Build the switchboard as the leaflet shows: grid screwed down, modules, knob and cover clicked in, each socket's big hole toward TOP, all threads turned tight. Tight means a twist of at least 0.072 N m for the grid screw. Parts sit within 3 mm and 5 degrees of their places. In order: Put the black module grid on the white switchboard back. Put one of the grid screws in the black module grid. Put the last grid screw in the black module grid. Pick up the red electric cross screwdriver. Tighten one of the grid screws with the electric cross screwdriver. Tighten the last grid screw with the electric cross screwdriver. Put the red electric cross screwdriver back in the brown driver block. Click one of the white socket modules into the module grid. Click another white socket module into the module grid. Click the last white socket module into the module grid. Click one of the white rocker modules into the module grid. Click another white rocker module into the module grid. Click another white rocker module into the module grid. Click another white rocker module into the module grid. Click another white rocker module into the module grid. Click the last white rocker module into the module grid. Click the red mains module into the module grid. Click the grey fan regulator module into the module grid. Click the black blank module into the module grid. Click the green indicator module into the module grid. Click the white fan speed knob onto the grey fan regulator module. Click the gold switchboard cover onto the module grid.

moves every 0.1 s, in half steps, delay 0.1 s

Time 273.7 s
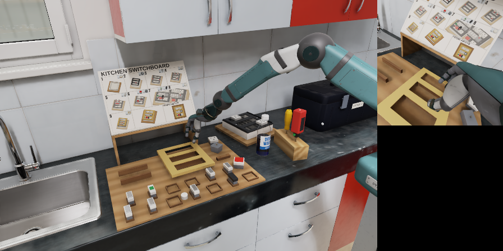C525 R494626492467593485455498589033t515514624i515580625m506544574e586531430

R571498593500518500500
R574500591501518498500
R576500589501516498500
R575500587500516500500
R571500582500516500500
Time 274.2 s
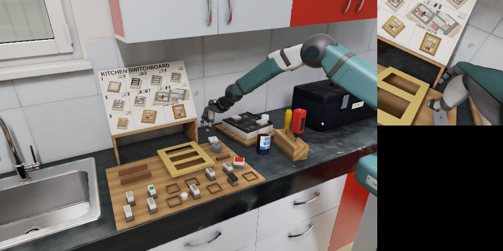C525 R511626517465593490470499595033t515514624i515580625m506544574e593533440

R559500567500514500500
R542500549500510500500
R523500527
hold
hold
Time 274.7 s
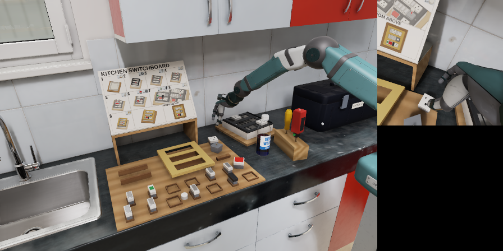C525 R524626532465593494480499598033t515514624i515580625m506544574e598535446

hold
hold
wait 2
R496520502
R493544503
R488568504502498501500
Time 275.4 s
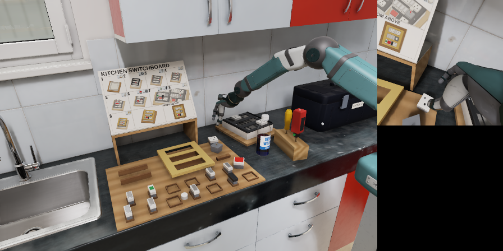C525 R524627532465593494480499598033t515514624i515580625m506544574e598536446

R485578505
R488570504
R493550503
R497524501
hold
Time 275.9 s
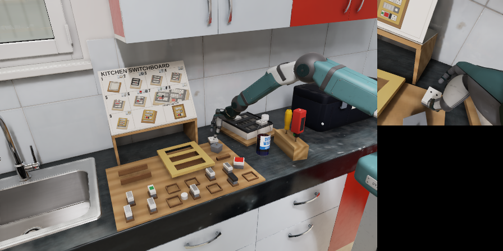C525 R521644533464593494479498598033t515514624i515580625m506544574e594548450

R500500500
hold
hold
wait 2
R499514497
R499528497498500499500
